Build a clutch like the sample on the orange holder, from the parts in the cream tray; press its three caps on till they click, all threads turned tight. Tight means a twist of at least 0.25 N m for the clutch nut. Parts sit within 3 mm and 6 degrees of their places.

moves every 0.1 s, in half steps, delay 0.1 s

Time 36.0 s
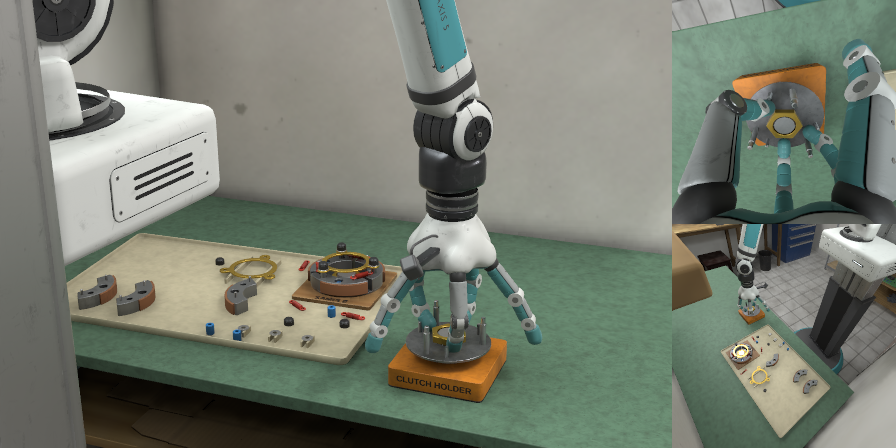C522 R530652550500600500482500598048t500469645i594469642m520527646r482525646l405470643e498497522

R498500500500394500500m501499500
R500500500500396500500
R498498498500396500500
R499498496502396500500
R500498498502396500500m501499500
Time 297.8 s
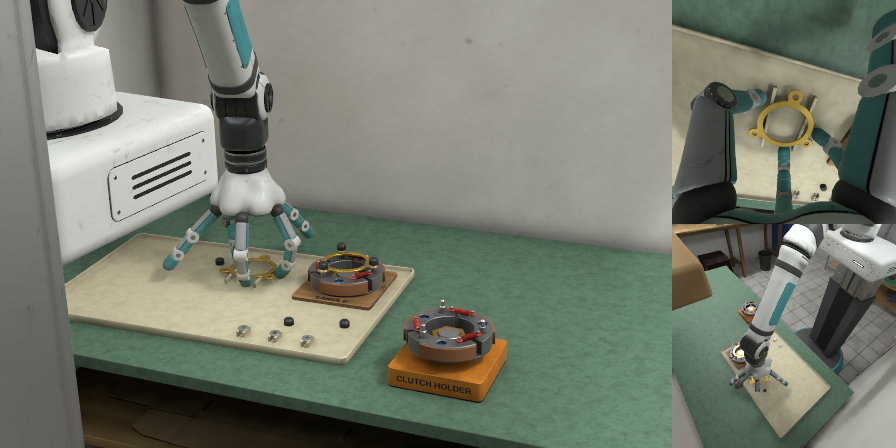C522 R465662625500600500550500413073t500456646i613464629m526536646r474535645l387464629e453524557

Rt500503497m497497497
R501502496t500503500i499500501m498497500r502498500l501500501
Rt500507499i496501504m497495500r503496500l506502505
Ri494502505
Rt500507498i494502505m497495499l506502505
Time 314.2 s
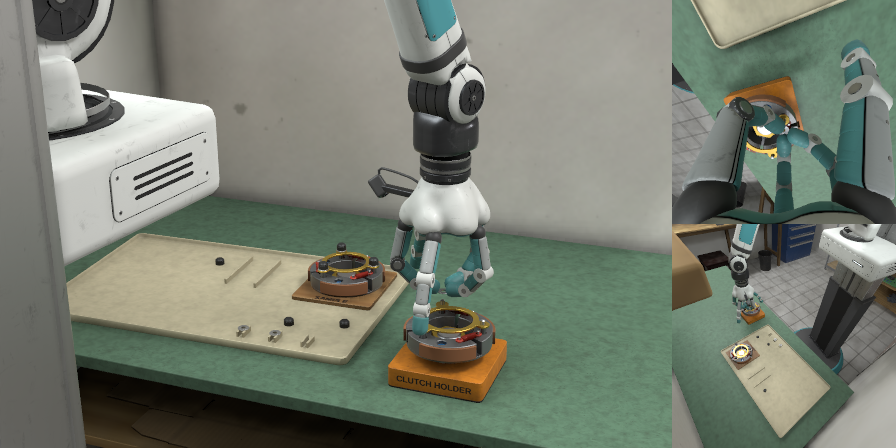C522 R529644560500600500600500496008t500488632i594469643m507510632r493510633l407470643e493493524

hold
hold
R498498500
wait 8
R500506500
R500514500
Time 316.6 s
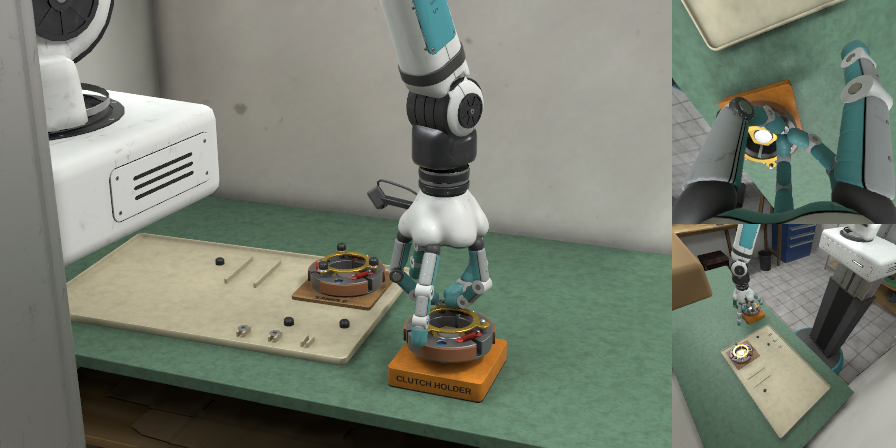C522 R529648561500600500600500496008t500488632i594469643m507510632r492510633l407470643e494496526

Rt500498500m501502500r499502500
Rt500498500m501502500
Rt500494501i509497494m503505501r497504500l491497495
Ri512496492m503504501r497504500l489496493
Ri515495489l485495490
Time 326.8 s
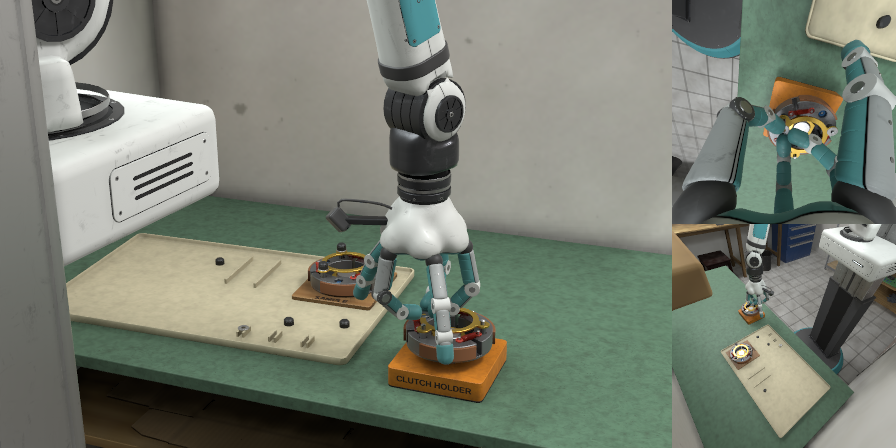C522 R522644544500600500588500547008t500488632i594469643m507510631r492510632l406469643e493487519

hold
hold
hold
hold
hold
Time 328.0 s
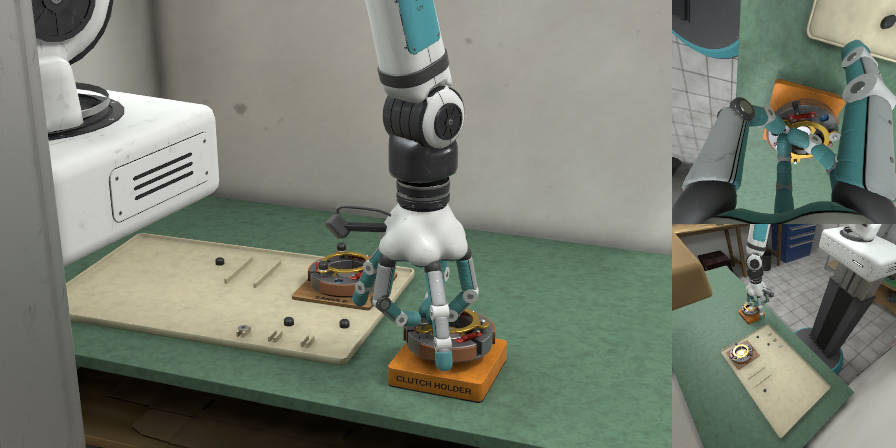C522 R522647544500600500588500547008t500488632i594469643m507510631r493510633l406469643e494489520

R498508498
hold
hold
hold
Rr501498499
Rt500499500m500499500r500499500
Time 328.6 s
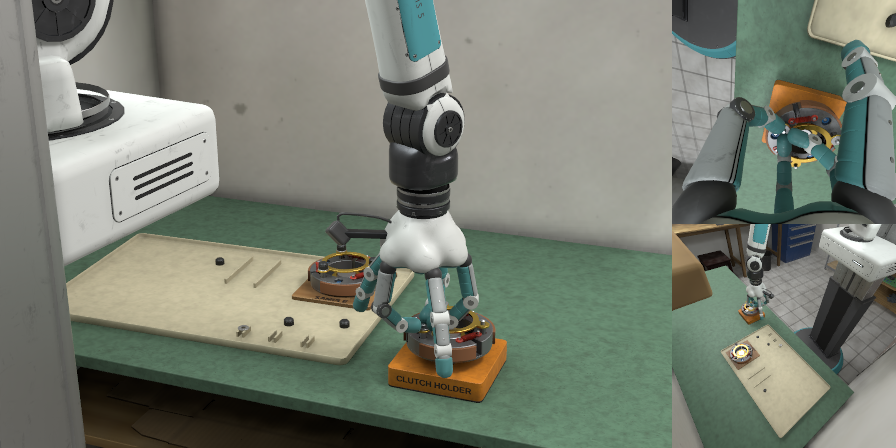C522 R522648544500600500588500547008t500488632i594469643m507510631r493510633l406469643e495490520

Rm500501500r500501500
Rm501501500r499501500
Rt500499500m501502500r499502500
Rt500498500m501502500r499502500
Rt500494500i501500499m503504500r497505500l499500499
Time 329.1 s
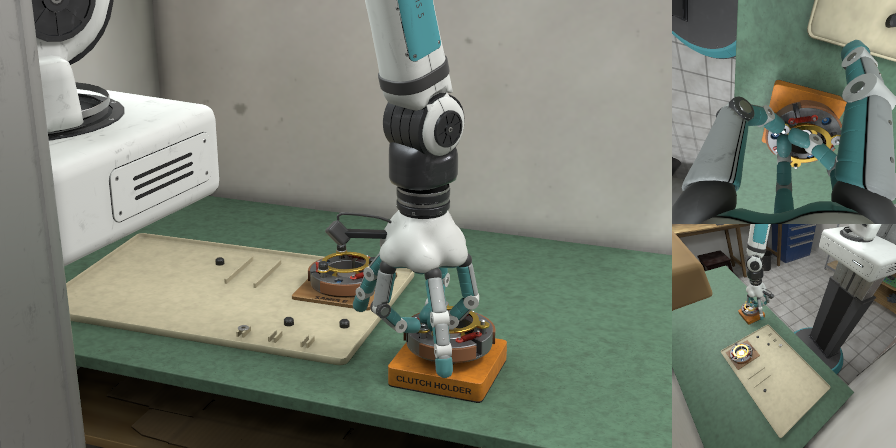C522 R522648544500600500588500547010t500487632i594469643m508510631r492511633l406469643e495490520

Rt500494500i510497494m503504501r497505500l490497494
Ri513496492l488496492
Ri512496492m501502501l488496492
Ri510497492l490497493
Ri507498494r499500500l493498494
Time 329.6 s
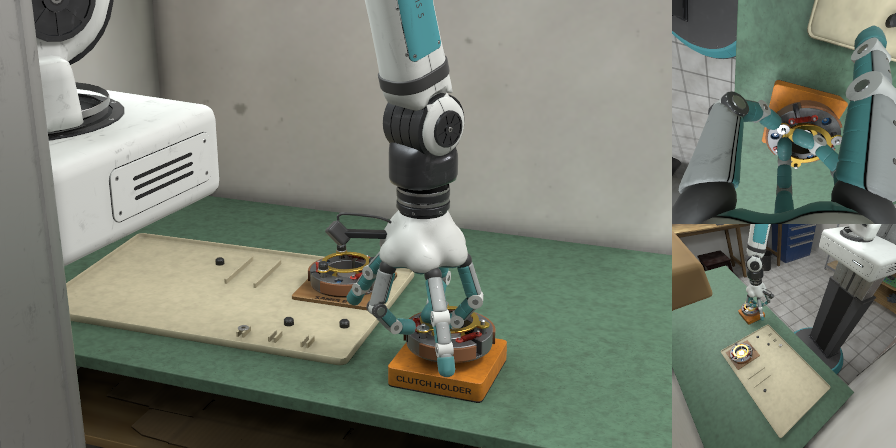C522 R522648544500600500588500547022t500481632i605466636m511515632r489516633l396466636e495490520

Rl495498496
Ri503499497l497499497
hold
R498490498t500499500m501501500
R498478500500502500500
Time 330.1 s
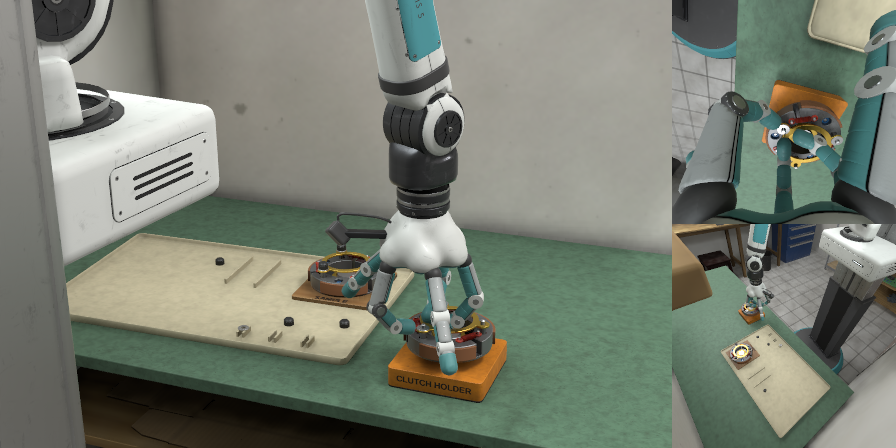C522 R522648544500600500588500547022t500481632i612464630m511515632r489516633l389464631e495490520

R486470507500510500500
R466472518500520500500l498499498
R445480530500532500500
R429488539500542500500
R418496545500548502500l496499496
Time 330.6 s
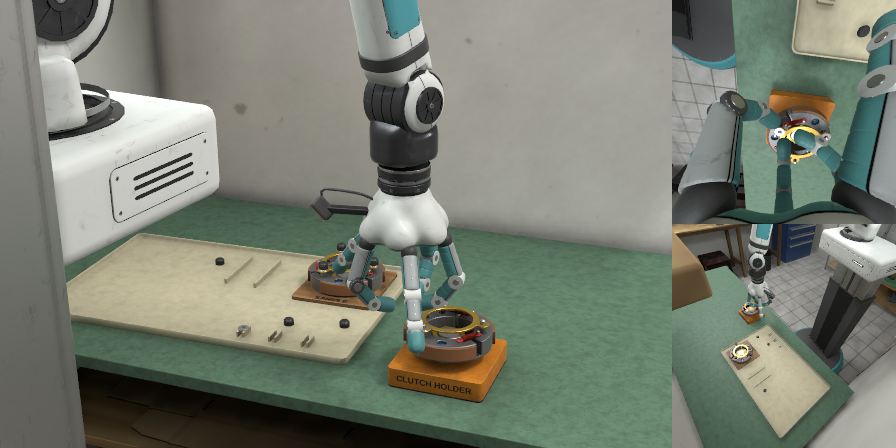C522 R515642548500600500594500534024t500480632i613463629m512516632r488516633l391464633e489485522

R413502548500552502500
R411506550500554500500
R409508549500554500500l497499498
R411510548502554500500
R413514548502554500500l497499497
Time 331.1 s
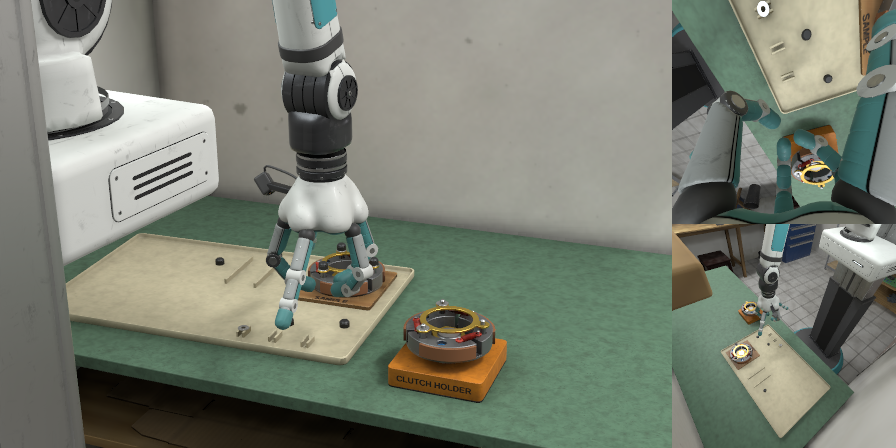C522 R491643562500600499599500485024t500480632i613463629m512516632r488516633l390464632e474485533

R418516545502550500500
R427516541502544502500
R440516533502536502500
R457516522500528500500
R473512513500518500500
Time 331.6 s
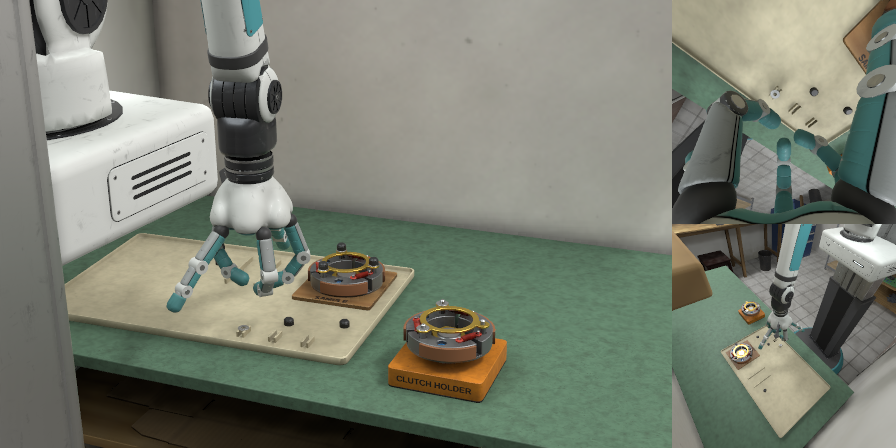C522 R469648574500600500583500444024t500480632i613463629m512516632r488516633l388463629e460489542

R487508504
R498504500
R500500498502500500500
R500498498
hold
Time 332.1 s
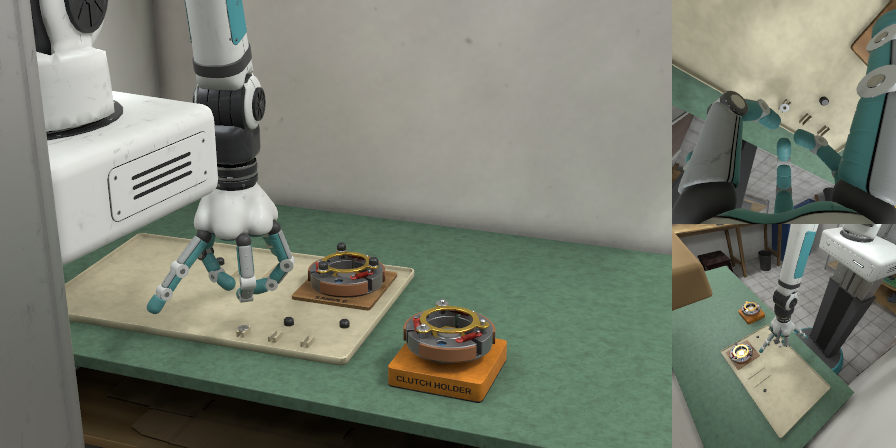C522 R466651576500600500578500437024t500480632i613463629m512516632r488516633l388463629e457491544

hold
hold
hold
R503498496
hold
hold
R500498498
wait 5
R500520498
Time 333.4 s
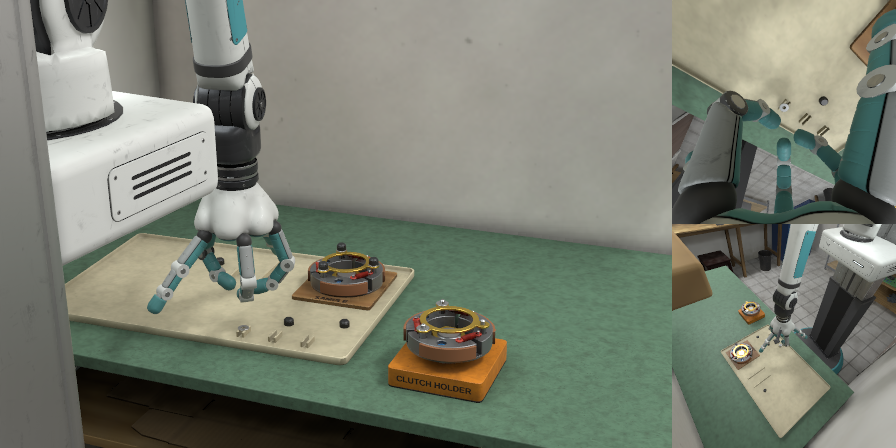C522 R466651576500600500578500437024t500480632i613463629m512516632r488516633l388463629e457491544

R500542498
R500546498
R500538498
R501528496
R501520496
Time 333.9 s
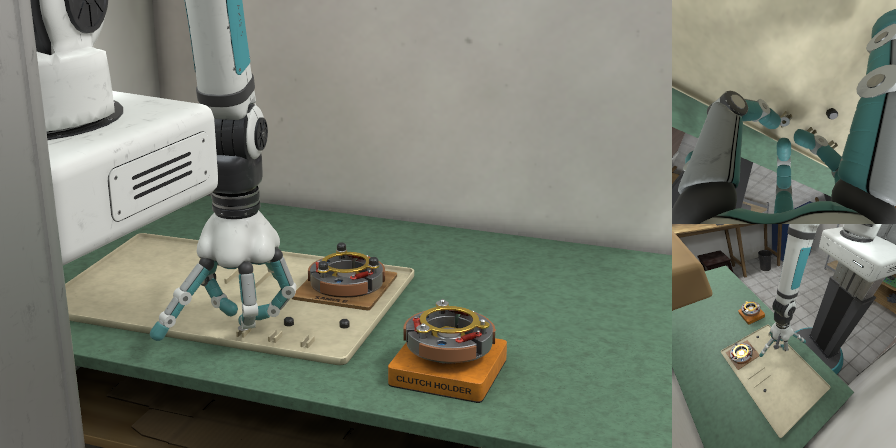C522 R466661576500600500578500437024t500480632i613463629m512516632r488516633l387463629e459499548

R500514498
R500508498
R500504498
R500500498
hold
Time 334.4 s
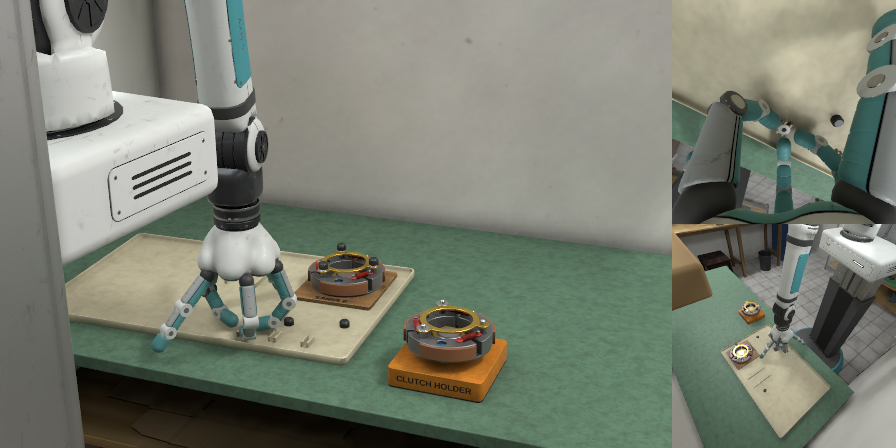C522 R466664576500600500578500437024t500480632i613463629m512516632r488516633l387463629e459503550

hold
Rt500503500m498498500r502497500
Rt500505500m497497500r503496500
Rm497497500r503496500
Rt500505500m497496500r503496500
R500498498t500505500m498496500r500500499
Rt500505500m498496500
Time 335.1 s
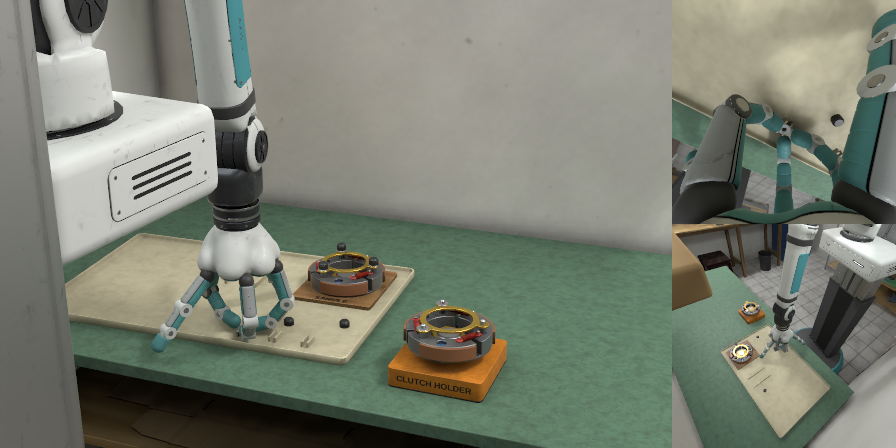C522 R466664576500600500578500437015t500485632i613463629m509513632r490513634l387463629e459503550

Rt500503500m497496500
Rt500501499m500501500r501499499
Rt500502498i499500502m499498498r502497498l501500501
Rt500504496i495502504m499497497r503496497l506502505
R501500496t500503497i494502505m499498498r502497498
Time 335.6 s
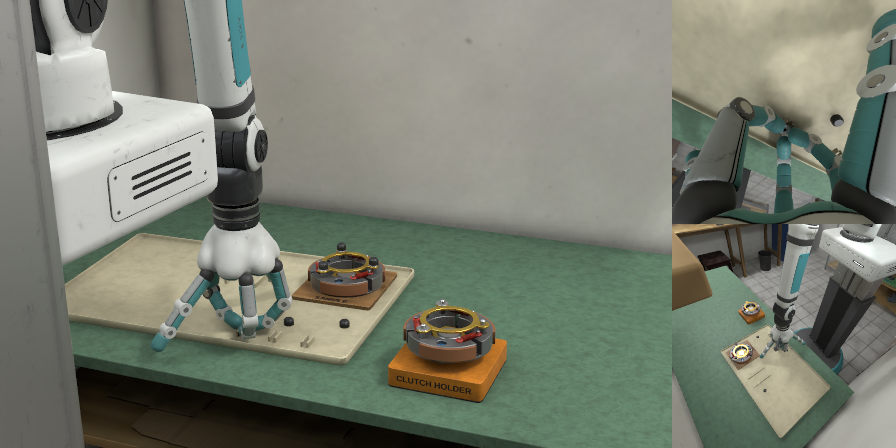C522 R466664576500600500578500438012t500488633i613463629m507511632r490514633l387463629e459503550

R499500494t500503498i494502506m499498499l506502505
R498498491r502497499l506502505
R498498489l506502505
Ri499500500m499498498l506502504
R500498492i497501502r501499499
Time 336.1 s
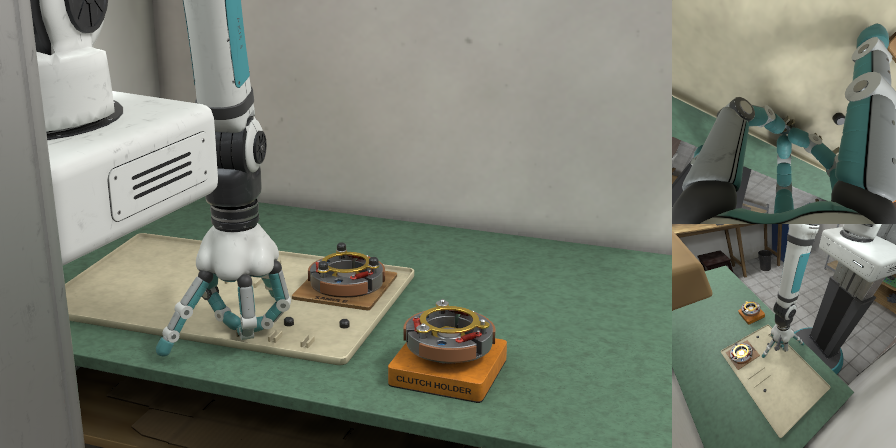C522 R465664575500600500578500437010t500488633i605466636m508511633r492512632l396466637e459503550

R499496494i495502503m498497498r501499499l503501502
Rt500504497i494502504l505502503
R500496498i494502504l505502503
R502494498i493502504r501499499
Rt500503498l503501501
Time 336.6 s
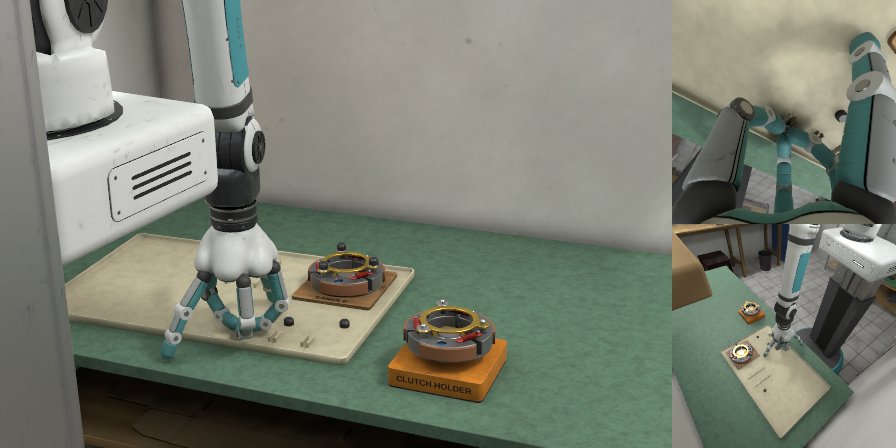C522 R465663575500600500578500437009t500489632i599468640m507510632r492511632l404469641e459502550

R500496498
hold
hold
hold
R500490498
R505482497500502500500
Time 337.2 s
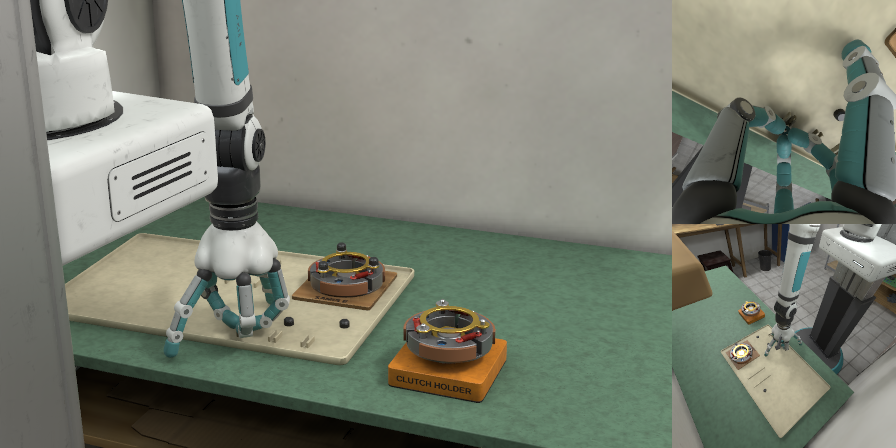C522 R465663575500600500578500437009t500489632i594469643m507510632r492511632l407470642e459502549

R516476491500508500500
R529472485500516500500
R547470481500526500500
R562470474500534500500
R576470468500542500500
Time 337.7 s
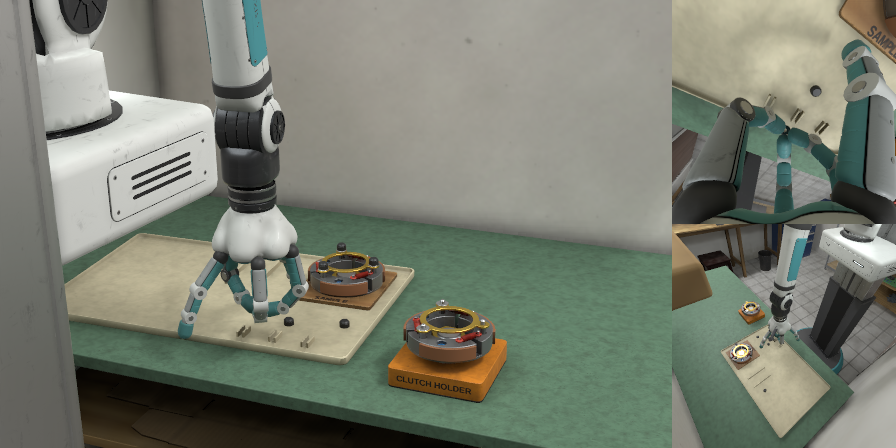C522 R473656572500600500567500426009t500489632i594469643m507510632r492511632l407470642e463496545

R586472466500548500500
R591474463500550500500
R589476462500550500500
R589476462500550500500
R591478463498550500500
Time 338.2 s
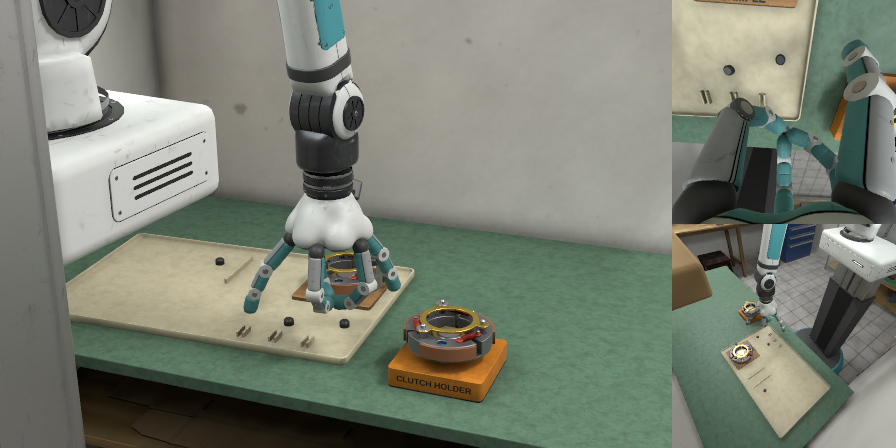C522 R497649563499600500527501404009t500489632i594469643m507510632r492511632l407470642e478490535

R591482463498550500500
R593482463500550498500
R593484463500550498500
R589486464498550500500
R582490467498546500500
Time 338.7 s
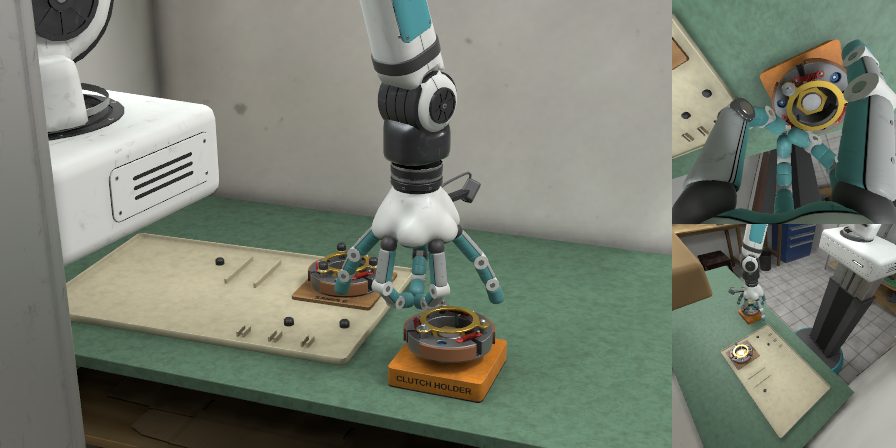C522 R523644553499600500479500402009t500489632i594469643m507510632r492511632l407470642e491489523

R573492470500540498500
R556498474500532498500
R540502481498524500500t500502499m498497497r502498498l500500501
R524502491498514500500
R511502496
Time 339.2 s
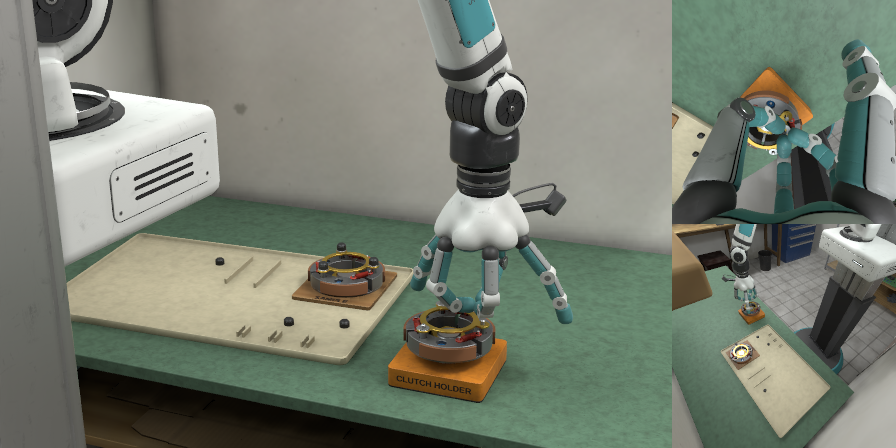C522 R539644546499600500449499414009t500489633i594469643m507510632r492511631l406470643e499492516

R500502498500500498500
R498500498
hold
hold
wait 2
R496498499
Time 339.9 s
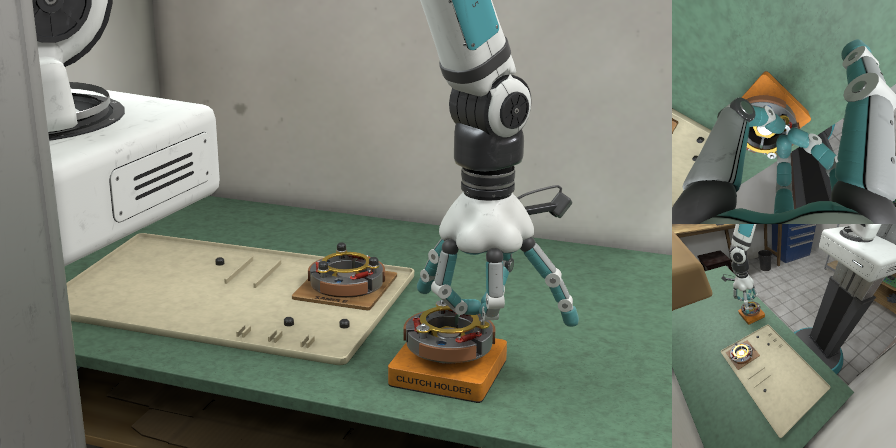C522 R540644546500600500448500414009t500488633i594469643m507510632r492511631l407470643e500493516

hold
hold
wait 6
R500506500
R500514498
R500514498
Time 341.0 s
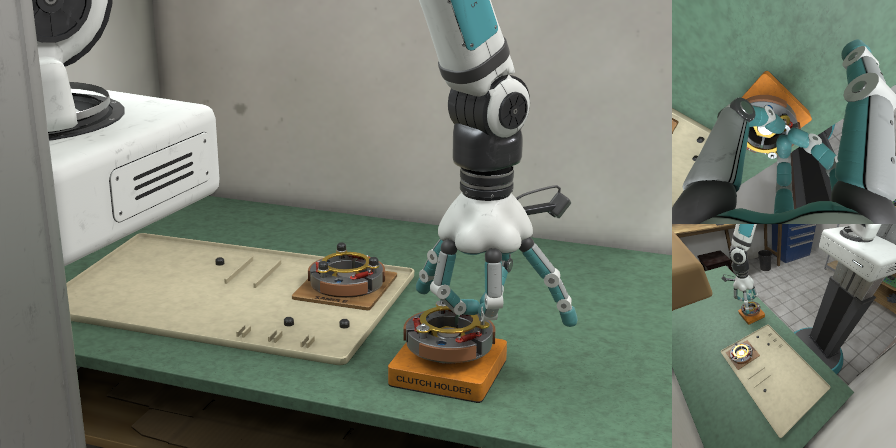C522 R540645546500600500448500414009t500488633i594469643m507510632r492511631l407470643e500493516

R500510498
R498508498
R498506500t500503498m498498499
R500504500
hold
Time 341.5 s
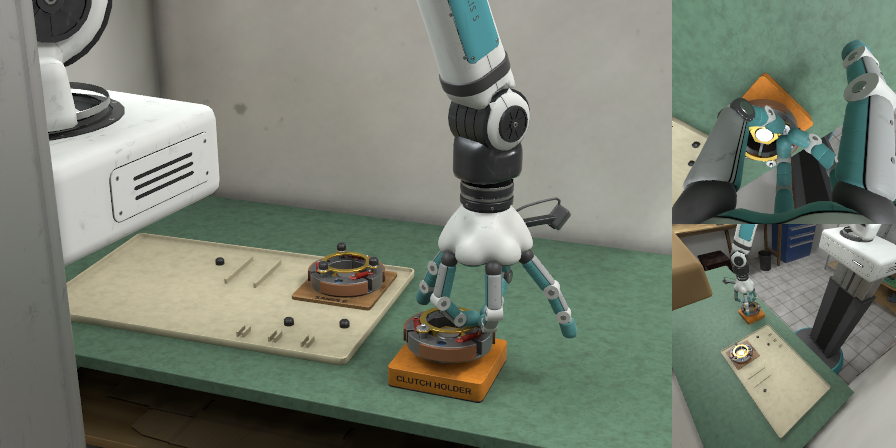C522 R540648546500600500448500414009t500488633i594469643m507510632r492511631l407470643e501496517

hold
hold
Rt500502499m499498499r501498499
Rt500501500m500499500r500499500
Rt500499500m500501500r500501500
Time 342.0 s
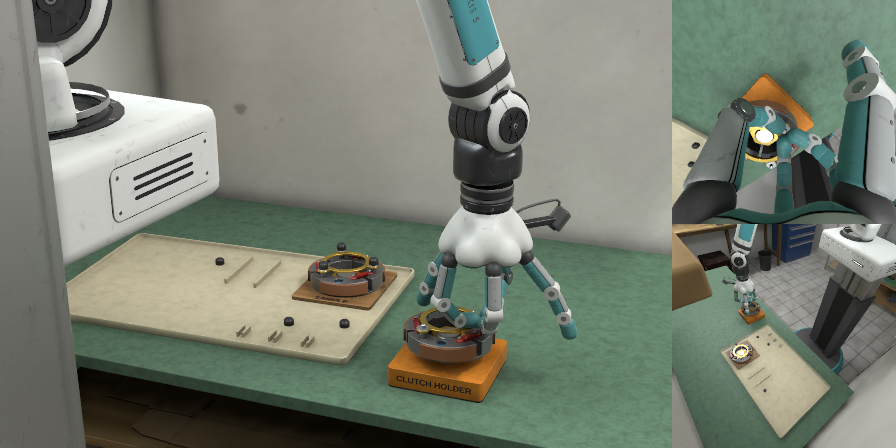C522 R540648546500600500448500414009t500489633i594469643m507510633r492511632l407470643e501496517

Rm501501500r499501500
Rt500498500
R498498498t500498500m501502500r499502500
Rt500495500m503504500r497504500
Rt500493500i508497495m503504500r497505500l491497495
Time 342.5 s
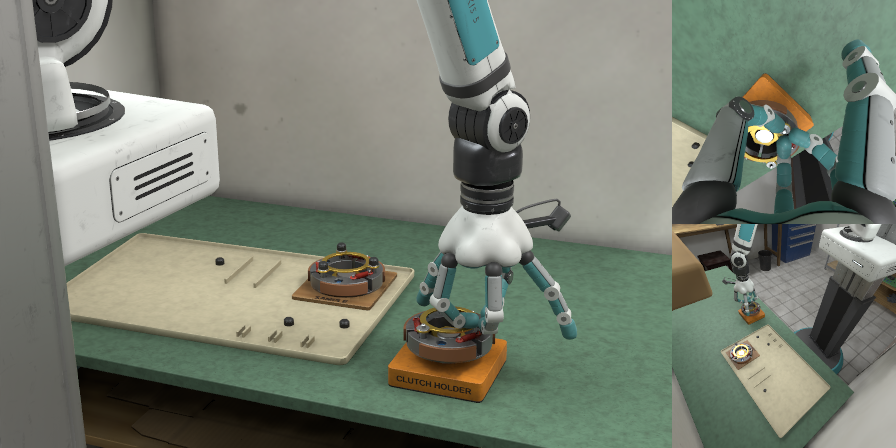C522 R540648546500600500448500414012t500487633i594469643m508512633r491512632l407470643e501496517

Ri512496492r497503501l487496492
Ri513496492r499501501l486495489
Ri510497493m501501500l491497492
Ri508498494l493498494
hold
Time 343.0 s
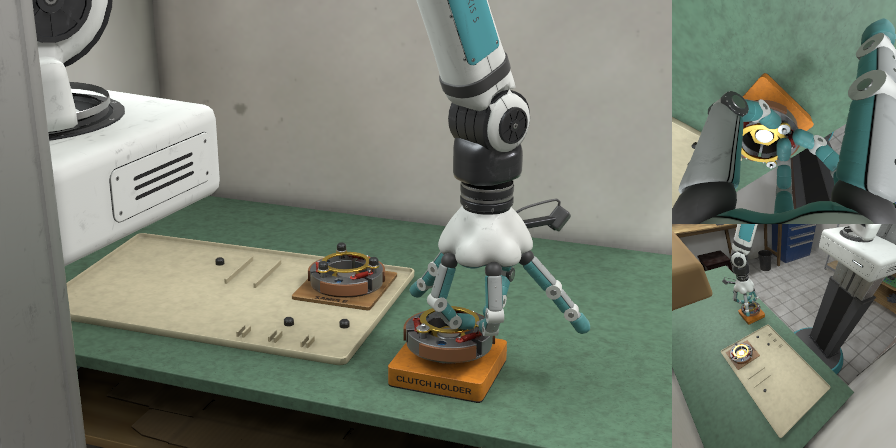C522 R540648546500600500448500414023t500481633i608465633m511516633r488516633l395466636e501496517

Ri503499497l494498495
hold
R498494500t500501500l497499497
R498480500i503499497
R491470504500494500500
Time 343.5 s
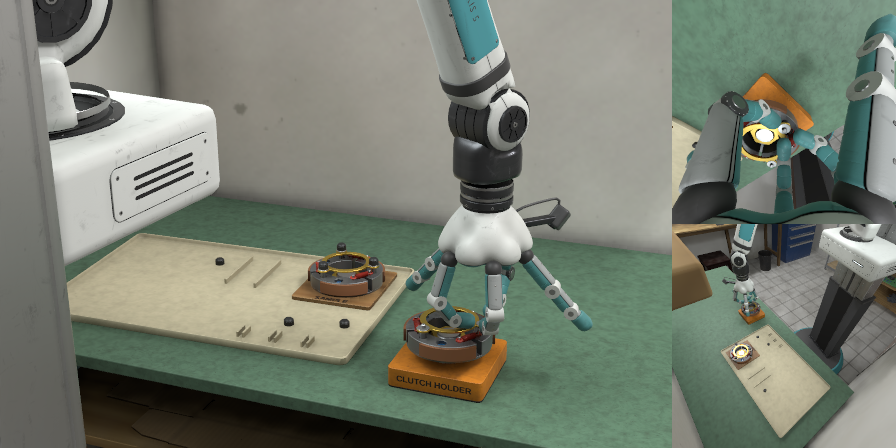C522 R540648546500600500448500414023t500481633i610464632m511516633r489516633l388464630e501496517

R473472513500478500500
R452478525500460500500
R438486537500448500500
R428494543500440500500
R422498546500434502500
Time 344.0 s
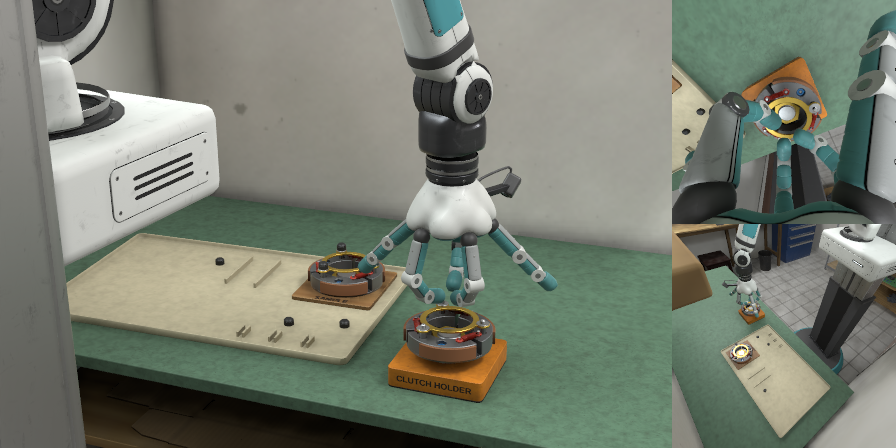C522 R529642553500600500479500402022t500481632i612464630m511516633r489516633l387463629e494489520

R419500547502430502500
R417504547502430500500
R419508547500430500500
R419510547500432500500
R419510547502432502500
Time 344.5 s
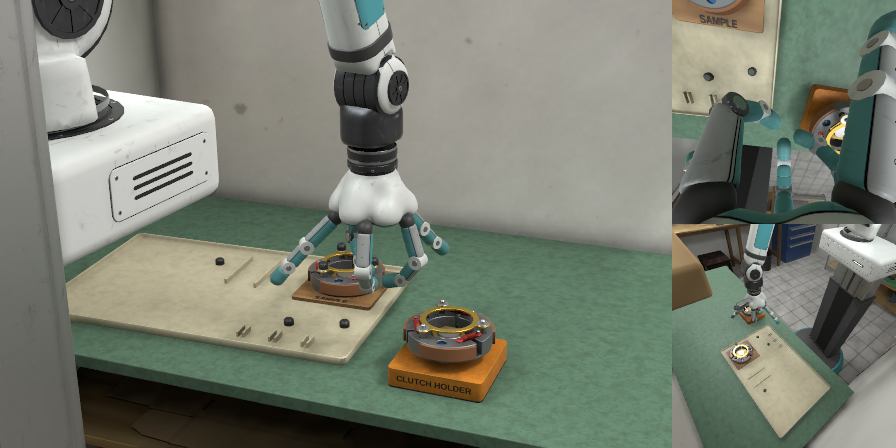C522 R506644567501600499545499411022t500481632i612464630m511516633r489516633l387463629e482488530

R419512547502432502500
R426514547502434500500
R433516540500440500500
R445514532500452502500
R459514524502464502500
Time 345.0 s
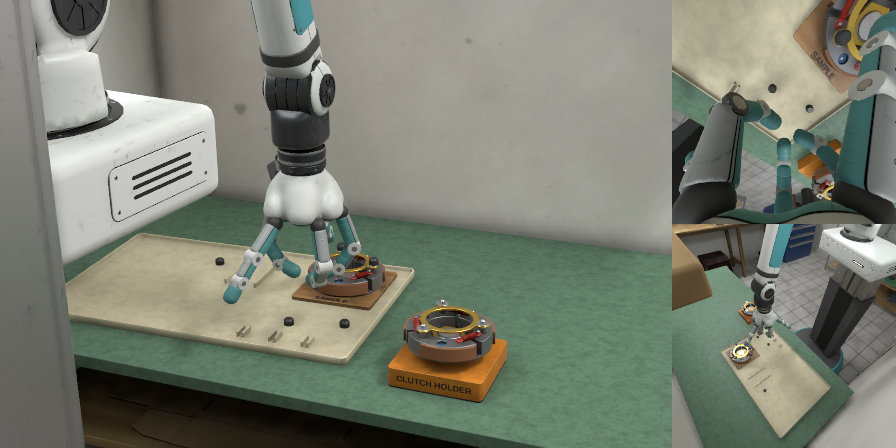C522 R485648580501600499588499453022t500481632i612464630m511516633r489516633l387463629e469492540

R473514515502476500500
R486508507502488500500
R496502501
hold
R501500496
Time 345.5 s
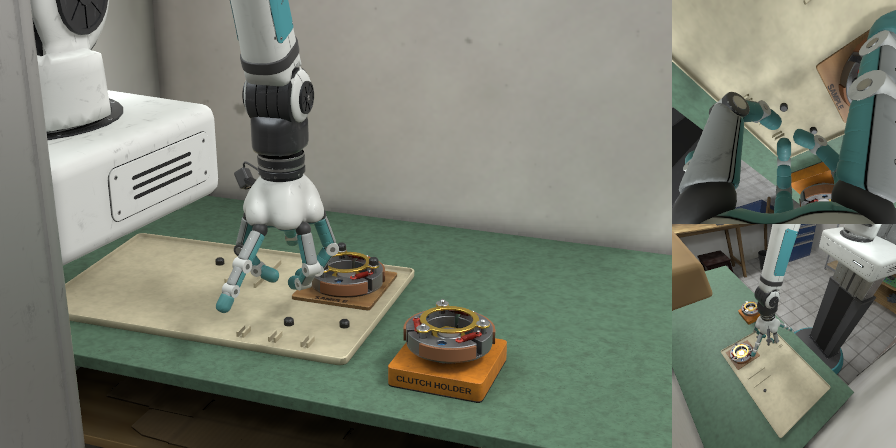C522 R480650583500600500594500467022t500481632i612464630m511516633r489516633l387463629e465495544

hold
hold
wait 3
R503498496
hold
hold
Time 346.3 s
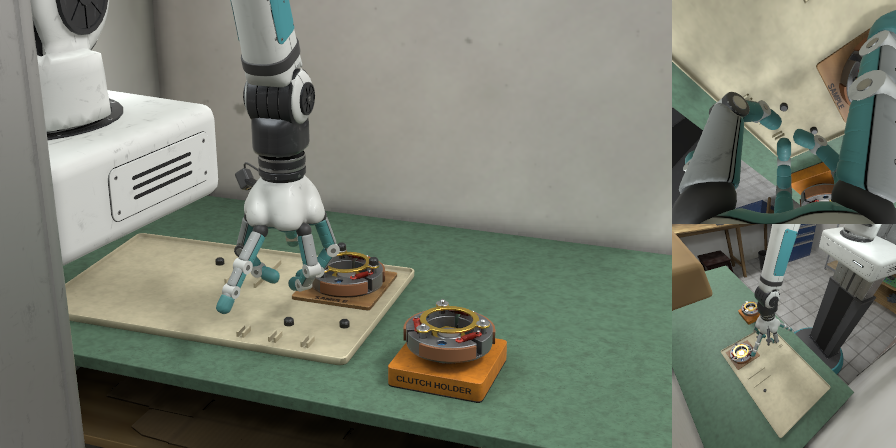C522 R480651583500600500594500467022t500481632i612464630m511516633r489516633l387463629e466495544

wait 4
R500524498
R499548496
R499550496
R500540498
R500532498
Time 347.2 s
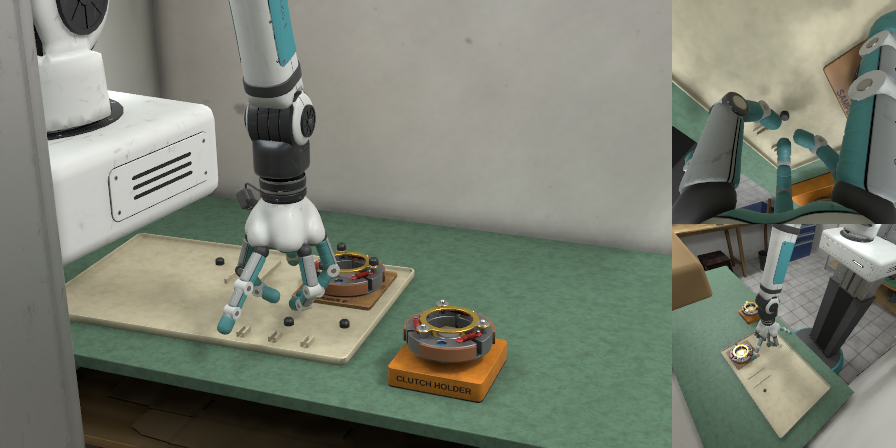C522 R480659583500600500594500467022t500481632i612464630m511516633r489516633l387463629e467502547

R500524498
R500514498
R500508498
hold
hold
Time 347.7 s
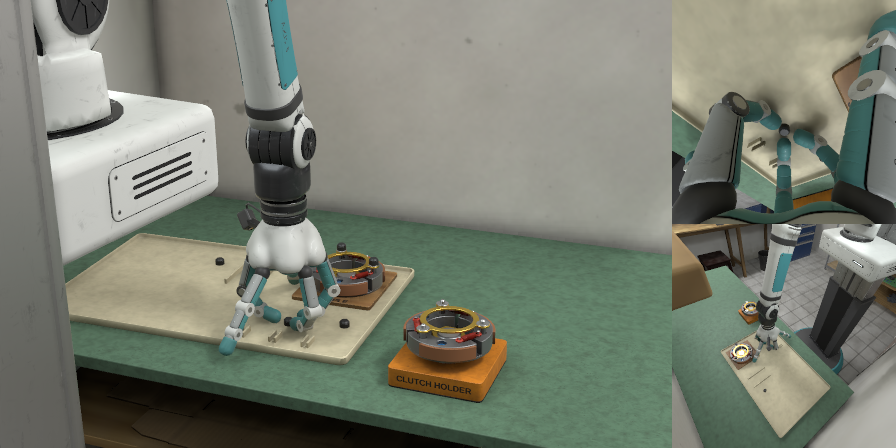C522 R480665583500600500594500467022t500481632i612464630m511516633r489516633l387463629e467507549

hold
Rt500503500i501500499m498497500r502497500
Rt500505500m497496500r503496500
Rm497496500r503496500
Rt500505500m497496500r503496500
Rt500505500i502499498m497496500r503496500
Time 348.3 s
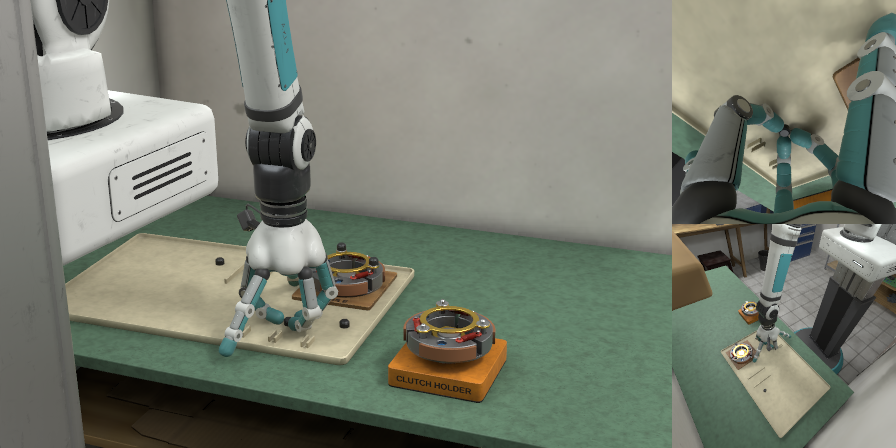C522 R480665583500600500594500467013t500486632i611464631m509512633r491512633l387463629e467507549

Rt500505500m497496500r503496500
Rt500502498m499498498r501498498
Rt500505495i499500501m497495495r503496495l504501504
Rt500509492i496501504m495492492r505493492l506502505
Rt500509492i493502506l506502505
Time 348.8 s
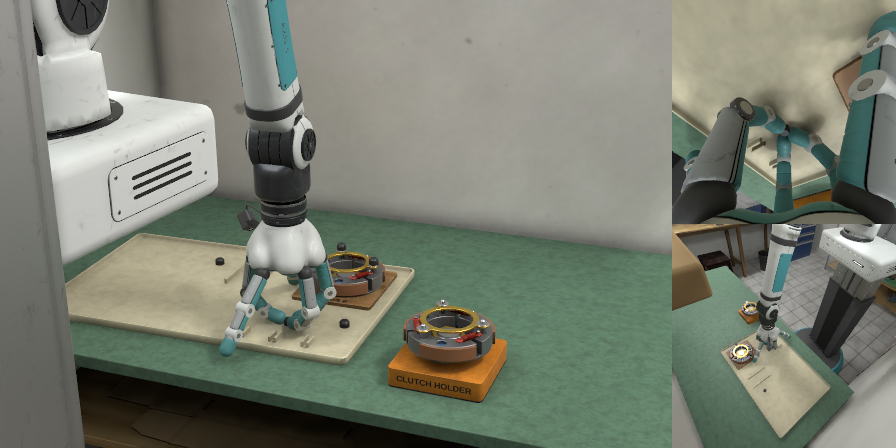C522 R480665583500600500594500467008t500489632i611464631m508510633r493510632l389464630e467507549

Rt500510493i493502506m494492493r505493494l506502505
Ri494502505l506502505
Ri494502505l506502505
Rl506502504
Rt500509492i495502504l505502504
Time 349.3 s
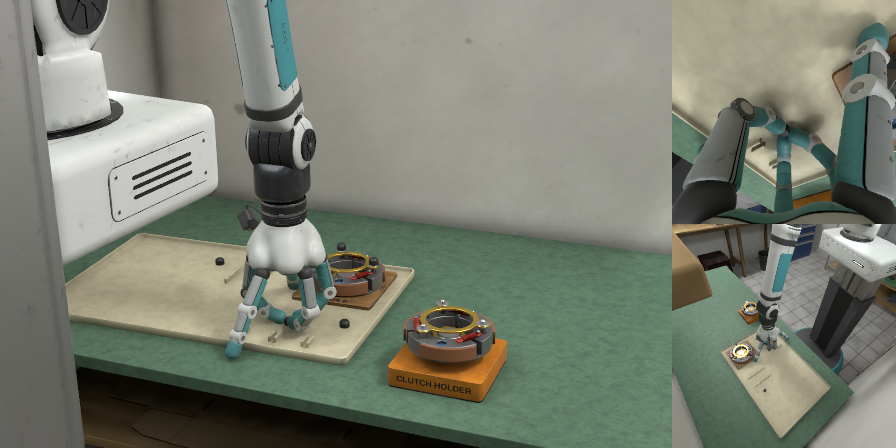C522 R480665583500600501594500467008t500489633i605466636m507510633r493510632l398467638e467507549

R501496496
R501488496i495502504r506493494l505501503
R503474496l501500500
R504460499
R514448493
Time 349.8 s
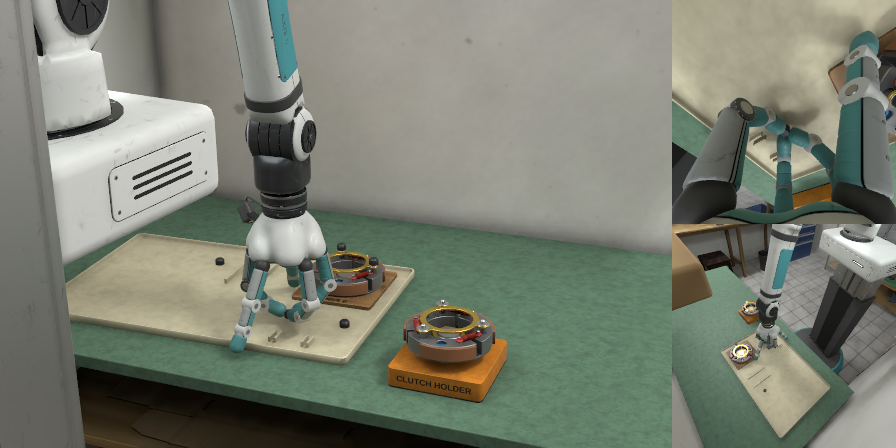C522 R480661583500600500594500467008t500489632i600468640m508510633r493510632l405469643e467505548

R530440483500498500500
R552440474
R572446465
R585456460
R590466457498498500500
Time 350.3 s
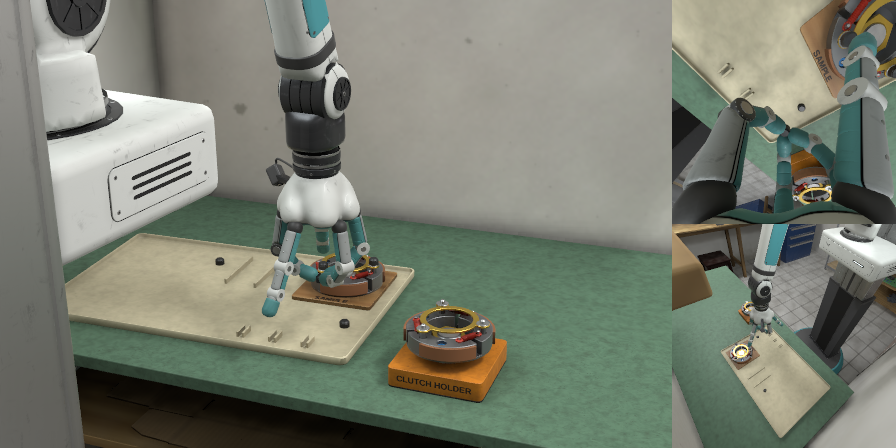C522 R494646576500600501595500468008t500489632i600468640m508510633r493510632l405469643e472492539

R592474455
R594480455500498500500
R590488457500498500500
R581494461
R566502466
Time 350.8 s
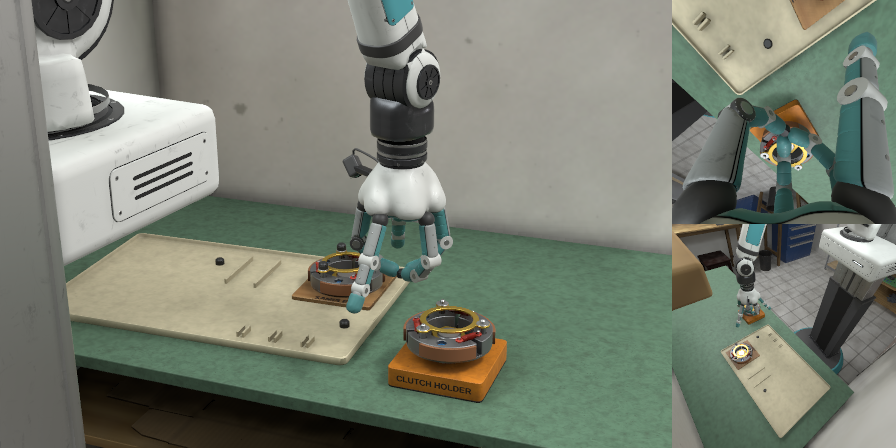C522 R519641565499600500595501469008t500489632i600468640m508510633r493510632l405469643e486489528

R552508476
R532512484
R514508491
R503504494500498500500
hold
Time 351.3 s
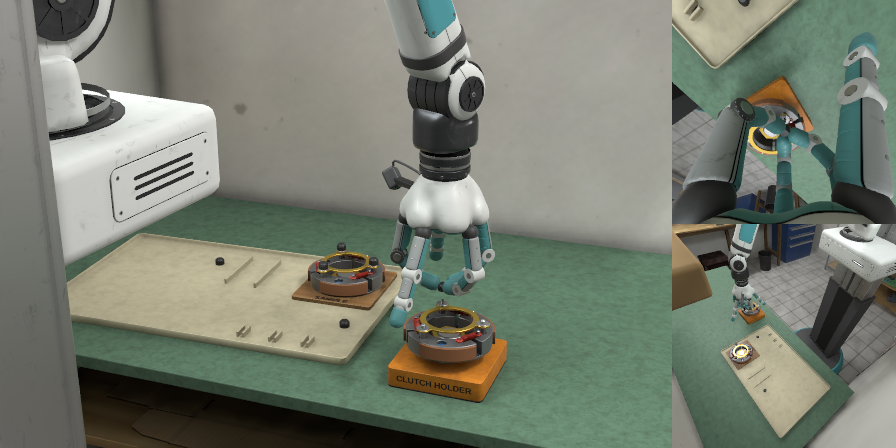C522 R529644560500600500595500470008t500489632i600468640m508510633r493510632l405469643e493492524

hold
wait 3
R498498500
hold
hold
hold
